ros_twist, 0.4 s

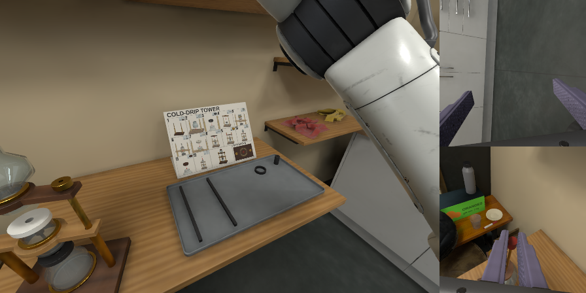R 486 188 1416, 52 63 -58, 76 -64 0, 14. L -319 -28 602, -19 -84 -50, -20 54 -82, 128. Base. Head -24 30. Camera 153 -38 1380, 79 -36 -50, -41 -91 0

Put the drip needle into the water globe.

right_twist: {linear: {x: 0.001, y: 0.029, z: -0.067}, angular: {x: 0.00, y: -0.01, z: 0.01}}
right_gripper: {position: 0.000}
left_twist: {linear: {x: 0.000, y: 0.000, z: 0.000}, angular: {x: 0.00, y: 0.00, z: 0.00}}
left_gripper: {position: 0.128}
cmd_vel: {linear: {x: 0.000, y: 0.000}, angular: {z: 0.000}}
head: {pan: 0.00, tilt: 0.00}
